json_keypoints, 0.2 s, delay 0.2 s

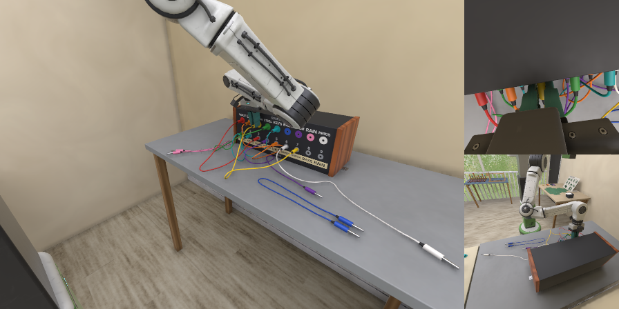R 774 120 987, 23 -2 -97, -6 -100 0, 13. Base. Camera 18 -404 1289, 67 59 -45, 65 -76 -3
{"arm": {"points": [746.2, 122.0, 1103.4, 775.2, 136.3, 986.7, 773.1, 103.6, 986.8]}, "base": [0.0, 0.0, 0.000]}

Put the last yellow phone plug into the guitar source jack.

{"arm": {"points": [758.8, 120.4, 1103.7, 789.6, 128.4, 987.6, 788.3, 108.5, 987.6]}, "base": [-0.1, 0.0, 0.000]}
